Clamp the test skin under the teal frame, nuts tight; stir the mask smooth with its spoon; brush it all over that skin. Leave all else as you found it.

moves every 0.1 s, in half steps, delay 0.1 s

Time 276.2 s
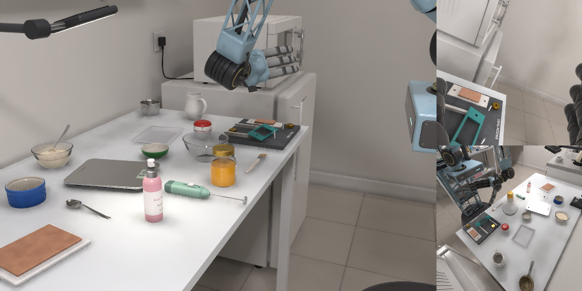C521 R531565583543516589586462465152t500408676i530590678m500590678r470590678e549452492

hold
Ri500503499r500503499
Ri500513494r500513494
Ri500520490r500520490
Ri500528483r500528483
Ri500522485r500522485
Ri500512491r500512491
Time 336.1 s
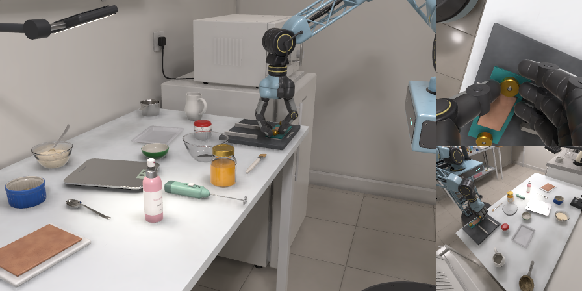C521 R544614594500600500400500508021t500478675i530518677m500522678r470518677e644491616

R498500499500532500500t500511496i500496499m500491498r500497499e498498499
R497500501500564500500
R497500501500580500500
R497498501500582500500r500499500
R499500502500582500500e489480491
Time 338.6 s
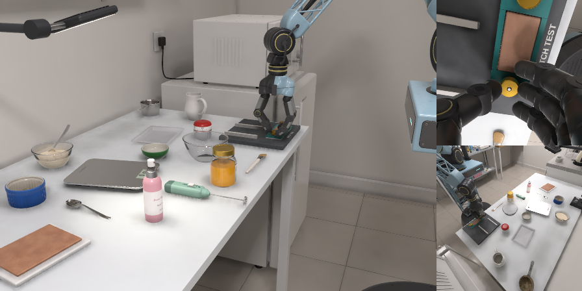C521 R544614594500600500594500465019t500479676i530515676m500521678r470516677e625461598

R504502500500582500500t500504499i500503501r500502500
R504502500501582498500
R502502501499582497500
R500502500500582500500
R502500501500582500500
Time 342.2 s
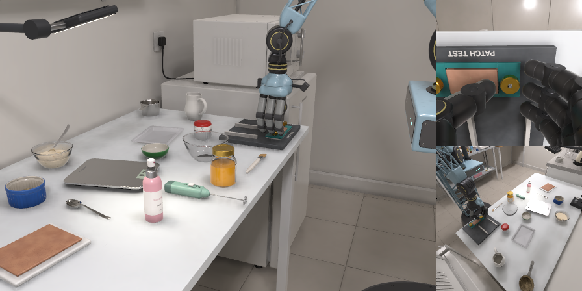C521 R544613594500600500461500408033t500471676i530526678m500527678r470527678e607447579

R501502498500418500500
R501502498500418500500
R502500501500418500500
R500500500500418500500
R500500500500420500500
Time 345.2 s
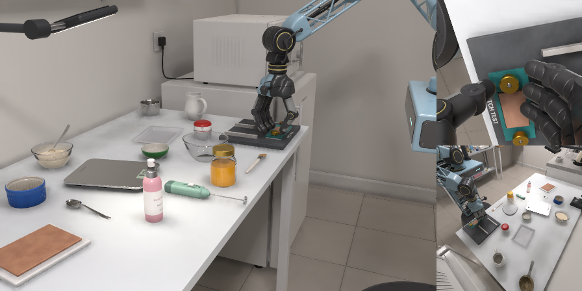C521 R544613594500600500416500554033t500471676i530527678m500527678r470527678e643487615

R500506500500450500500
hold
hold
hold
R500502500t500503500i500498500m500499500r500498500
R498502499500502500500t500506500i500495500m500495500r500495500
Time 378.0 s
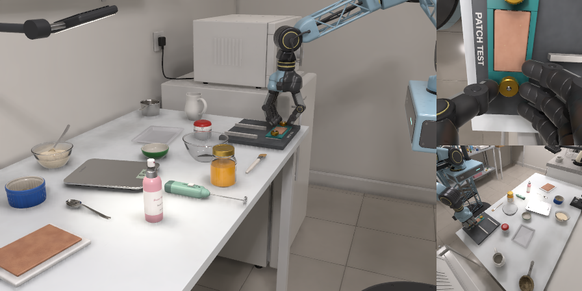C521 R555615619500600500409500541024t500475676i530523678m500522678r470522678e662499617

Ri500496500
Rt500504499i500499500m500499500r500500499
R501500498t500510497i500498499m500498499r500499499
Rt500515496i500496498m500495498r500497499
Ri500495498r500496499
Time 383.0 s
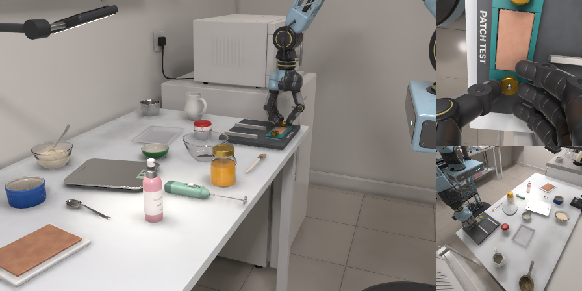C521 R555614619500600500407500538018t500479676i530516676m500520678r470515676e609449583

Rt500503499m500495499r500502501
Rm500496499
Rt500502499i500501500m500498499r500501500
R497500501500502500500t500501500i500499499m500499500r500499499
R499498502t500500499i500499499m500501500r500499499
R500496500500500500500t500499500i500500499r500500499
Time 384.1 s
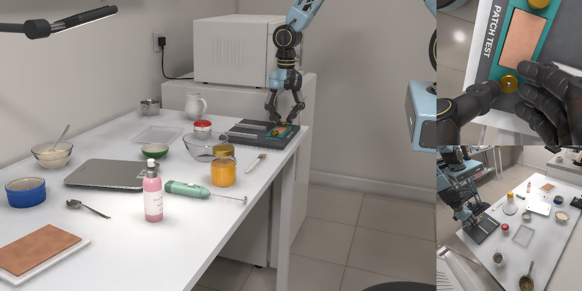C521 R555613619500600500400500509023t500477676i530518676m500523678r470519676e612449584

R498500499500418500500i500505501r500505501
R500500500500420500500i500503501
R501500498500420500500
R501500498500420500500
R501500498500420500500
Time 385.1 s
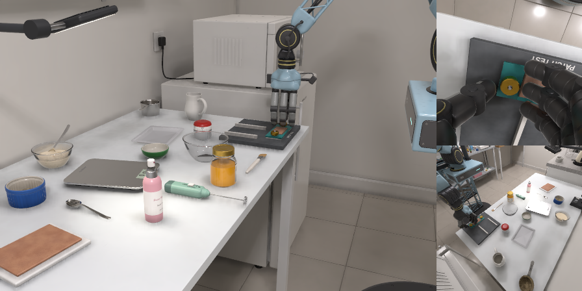C521 R555613618500600501484501401033t500471676i530526678m500527678r470526678e630458596

R500502500499420502500
R500500500500418500500
R501500498500418500500
R500500500500420500500
R501502498500420500500
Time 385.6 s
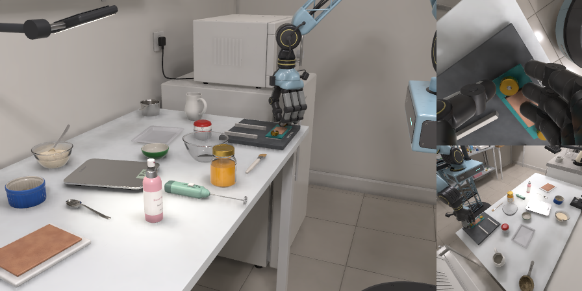C521 R555613618500600500555500417033t500471676i530526678m500527678r470526678e639465602

R498500499500418500500
R500500500499418502500
R502500501499420502500
R500502500500420500500
R500500500500418500500
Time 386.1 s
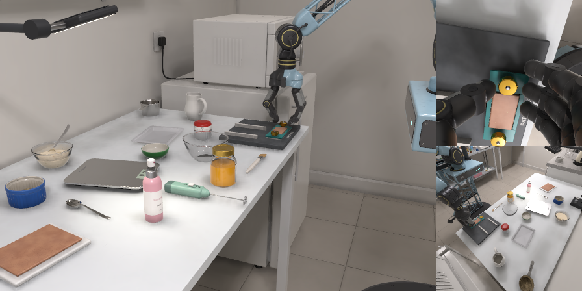C521 R555613619500600500595500469033t500471676i530526678m500527678r470526678e646473607

R500500500500418500500e528534516
R502500501500420500500
R500500500499420502500
R498500499499418502500
R500500500500418500500
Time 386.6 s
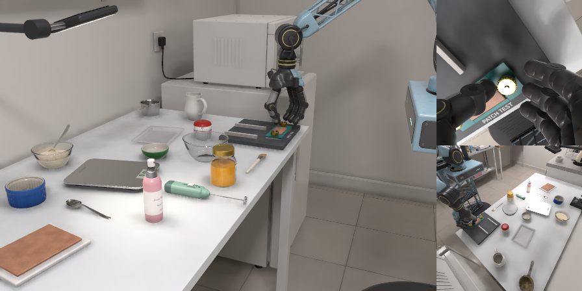C521 R555613619500600500587500549033t500471676i530526678m500527678r470526678e653481611

R497500501500420500500
R498500499500420500500
R500500500500418500500
R500500500500418500500
R500502500500420500500e517530510
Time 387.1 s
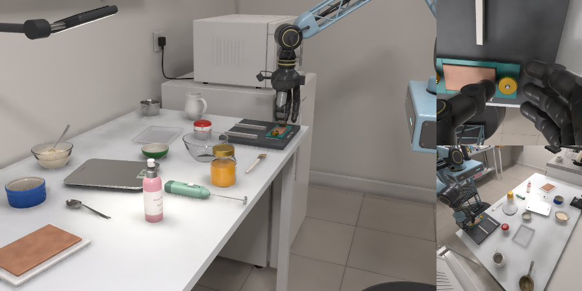C521 R555613619500600500531500595033t500471676i530526678m500527678r470526678e656487613

R500500500500420500500
R500500500500418500500
R498500499500418500500
R498500499500420500500
R498500499500420500500
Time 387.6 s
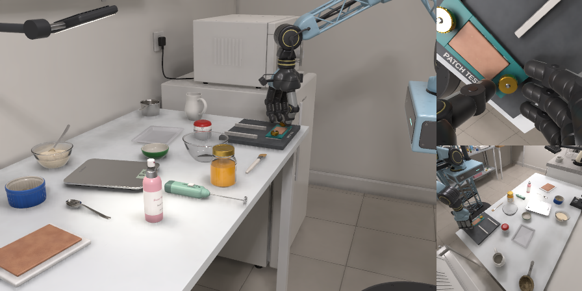C521 R555613619500600500458500591033t500471676i530526678m500527678r470526678e660494616

R500502500500418500500e511528509
R501506498500418500500
R500510500500436500500
R498506499498468499500
hold
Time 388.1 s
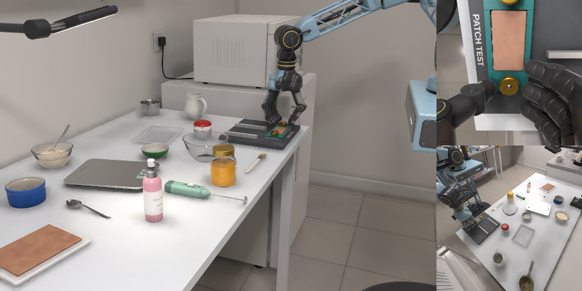C521 R555614619500600500411500545033t500471676i530526678m500527678r470526678e662500617

hold
hold
R501500498500502500500t500503500i500497500m500498500r500497500
Rt500505500i500495500m500494500r500496500
R502502501500502500500m500491500
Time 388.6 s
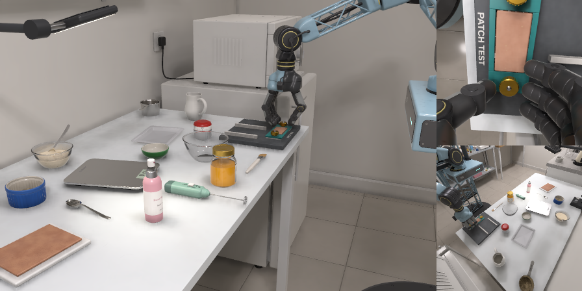C521 R555614619500600500408500539031t500472676i530525678m500526678r470525678e662500618

Rt500505500i500495500m500496500r500496500
R500500500t500504500i500495500m500501500r500496500
Rt500499500i500499500r500496500
Rt500501500m500499500r500501501
R500500500500498500500t500505498i500497498m500496499r500500499
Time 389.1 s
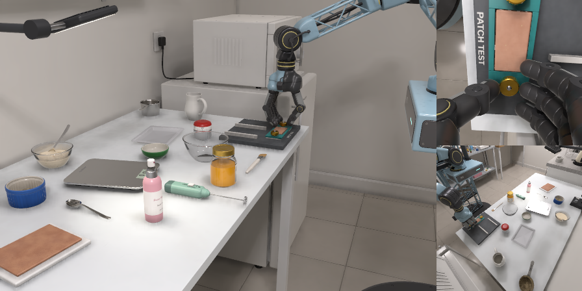C521 R555615619500600500408500540024t500476676i530522679m500523678r470520678e662500618

Rt500510497i500494498m500494499r500497499
R501500498500504500500t500513495i500492497m500493498r500495498
R501500498500532500500
R500500500500562500500t500511496i500491497m500493498
R499500502500578500500i500493498m500492498e493484496
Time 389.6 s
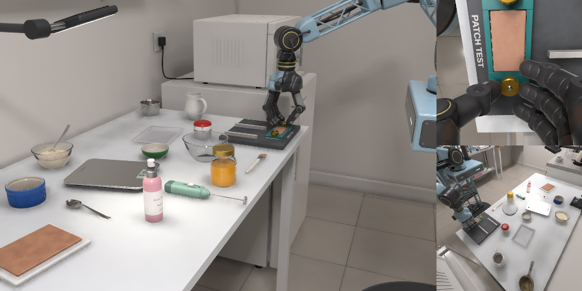C521 R555615619500600500415500553020t500479675i530520677m500522678r470516676e662500617

R499498502500582500500i500496500
R499498502503582499500i500499500r500499500e491482495
R499500502503582499500
R498500503500582500500m500492498
R498500503500582500500i500499500
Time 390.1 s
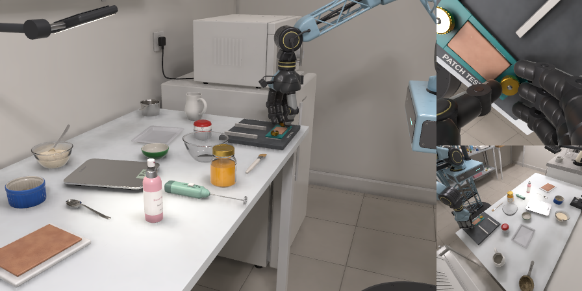C521 R556615619500600500473500596019t500479675i530514676m500521678r470515676e660495616

R498500503500580500500
R500500504502580501500e491478492
R500500504502582501500m500492497
R500500504502582501500
R500500504501582498500
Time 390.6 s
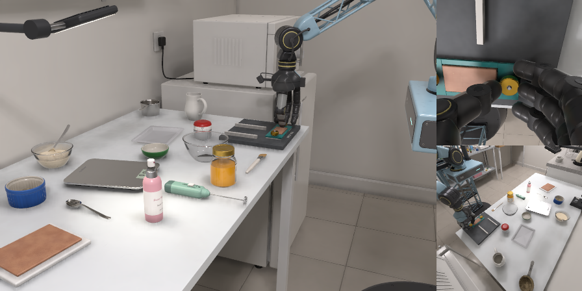C521 R555615618500600500546500589019t500478675i530513676m500521678r470515676e657488614

R501500505501582498500e484478491
R500500507501582498500
R503500506502582501500
R501502505502582501500t500509497i500501500m500493498
R503500506501582498500
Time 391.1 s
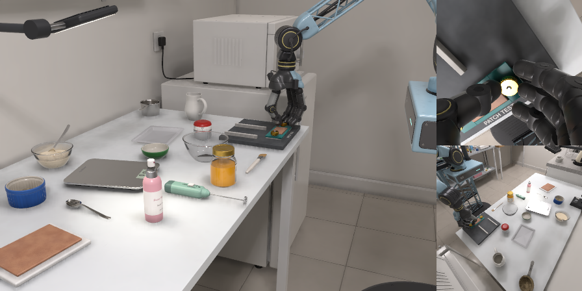C521 R555615618499600500594501534019t500478675i530513676m500521678r470515676e652482611

R503500506501582498500e481476489
R504500505501582498500
R505502503500582500500
R503502502501582498500t500506499i500502501m500495499r500502501
R503502502501580498500t500503499i500503501m500497499r500503501
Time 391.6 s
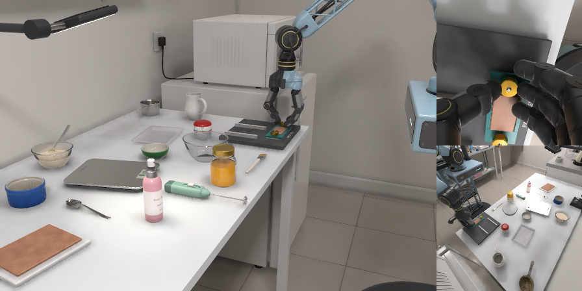C521 R555614618499600500592501461018t500478675i530514676m500520678r470515676e647475608

R503502502501580498500
R503502502500582500500
R502502501500582500500e474476485
R502502501500582500500
R502502501500582500500
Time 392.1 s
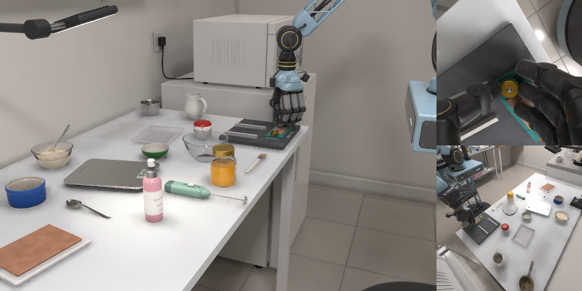C521 R555614619499600500541500409020t500478675i530517677m500521678r470518677e640467603

R500500500500582500500
R500500500498580499500
R499500502498580499500m500494498
R497500501501582498500e465480480
R497500501501582498500t500503500m500493498
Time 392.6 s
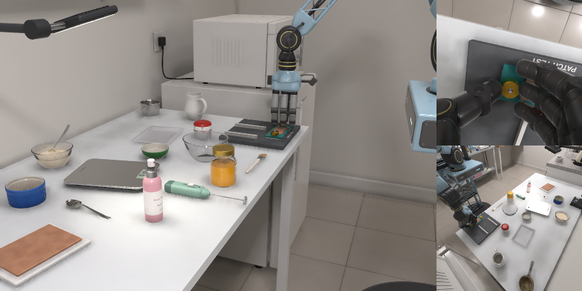C521 R556614618500600500468499405020t500479675i530517677m500522678r470518677e631460598

R498502503500580500500
R498500503502580501500
R498500503502582501500
R498500503500582500500
R501502503500580500500t500502499
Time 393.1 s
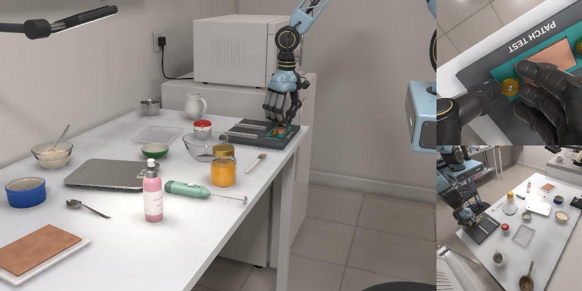C521 R555614618500600500412500452019t500479675i530517677m500521678r470518677e622454591

R501502503500580500500
R499500502500580500500
R500502500500574500500
R501502498500566500500
R501502498501550498500
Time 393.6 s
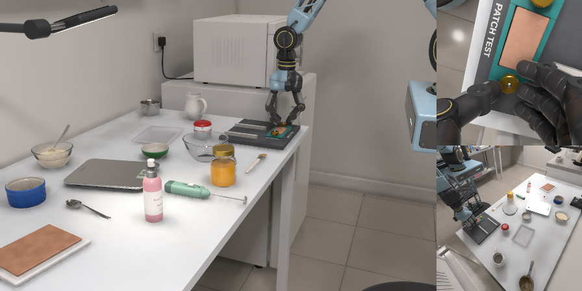C521 R555614619499600500402499521017t500479675i530517677m500520677r470518677e613450585

R498502499498526499500
hold
R501502498500500500500m500497499
R499502497
hold
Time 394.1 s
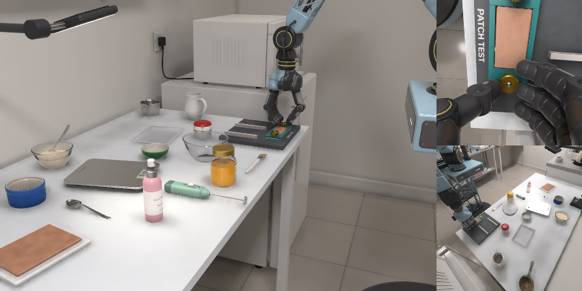C521 R555614619500600500408500538017t500479675i530517677m500519677r470518677e610449583

Rt500502500m500499500e492500498
Rt500501500m500499500
R498502499500500500500t500499500m500501500
R498502499500498500500i500501500r500501500
R499498497t500498500i500502500m500501500r500502500
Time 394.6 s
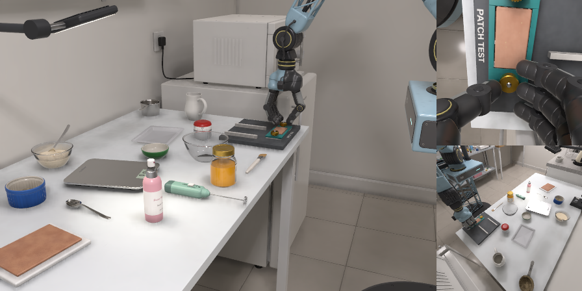C521 R555614619500600500408500539018t500478675i530517677m500520677r470518677e609449582

R499486497t500498500i500503500m500502500r500503500
R498476499t500495500i500505500m500505500r500505500
R500470500t500494500i500508500m500506500r500507500
R500476500i500507501r500506501
Ri500505501m500503501
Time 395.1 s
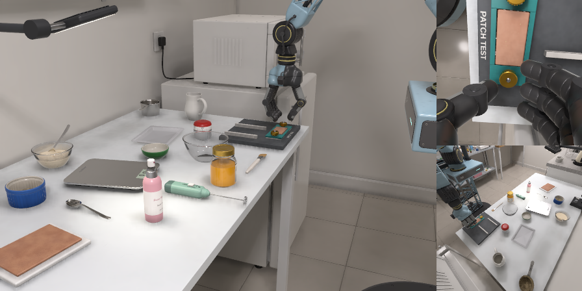C521 R555609619500600500407500537029t500473675i530523677m500525677r470524677e610446580

R500498500i500503501r500503501
Rt500499500
Rm500501500
Rt500497502i500504501m500503501r500504501
Rt500483505i500524505m500516504r500524505
Rt500461506i500559500m500538505r500559500
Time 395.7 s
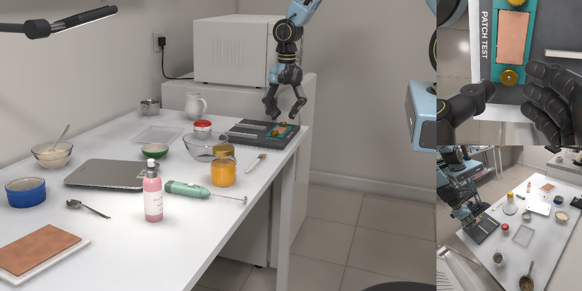C521 R555609619500600500407500537034t500470676i530528678m500528678r470528678e611445580

Rt500446501i500575489m500548501r500575489
Rt500454497i500565480m500543497r500565480
Rt500468493m500530494
Rt500484495i500519488m500516496r500516490
Rt500491497i500511492r500512491
